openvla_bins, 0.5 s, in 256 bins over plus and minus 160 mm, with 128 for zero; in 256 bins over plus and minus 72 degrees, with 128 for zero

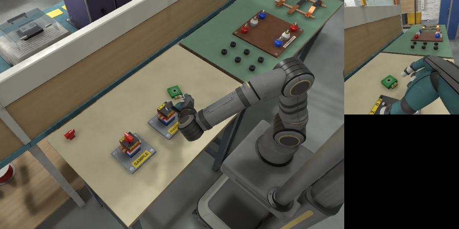R 12 -45 991, -58 -6 81, 67 -60 44, 45, tips 13 0 105, 13 79 106, 5 37 62. Base. Camera 950, 1 -58 -82

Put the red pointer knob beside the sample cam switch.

129 127 128 128 128 128 144 128 128 128 128 128 128 128 128 128 128 168 128
